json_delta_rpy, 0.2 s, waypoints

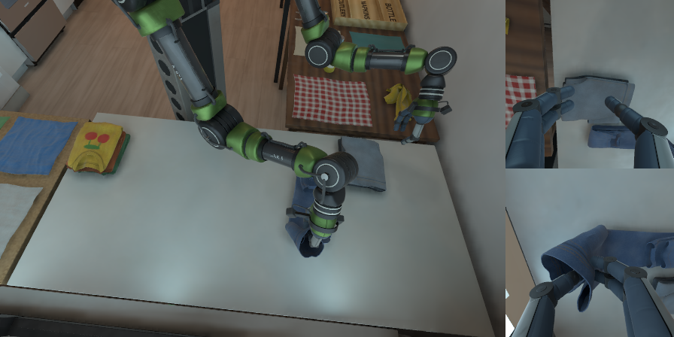R 629 -243 164, -2 3 -100, -58 81 3, 0, tips 0 -8 142, 12 9 145, -12 9 145. L 680 241 172, 5 -7 -100, 58 -81 9, 44, tips 0 31 145, 12 -30 146, -12 -30 146. Base. Camera 609 -499 838, -29 38 -88, 76 65 3

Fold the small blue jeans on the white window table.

{"right": {"position": {"x": -18.2, "y": 24.2, "z": 15.3}, "rotation": {"roll": -2.5, "pitch": -1.8, "yaw": 0.0}, "thumb": {"thumb_x": 0.0, "thumb_y": 9.0, "thumb_z": -4.0}, "index": {"index_x": 0.0, "index_y": -8.4, "index_z": -3.4}, "middle": {"middle_x": 0.0, "middle_y": -7.8, "middle_z": -3.2}}, "left": {"position": {"x": 0.0, "y": 0.1, "z": 0.0}, "grip": 0.34, "thumb": {"thumb_x": 0.0, "thumb_y": 0.3, "thumb_z": 0.0}, "index": {"index_x": 0.0, "index_y": -0.1, "index_z": -0.1}, "middle": {"middle_x": 0.0, "middle_y": -0.1, "middle_z": -0.1}}, "base": {"forward": -0.2, "left": -0.1, "turn_left": 0.0}}
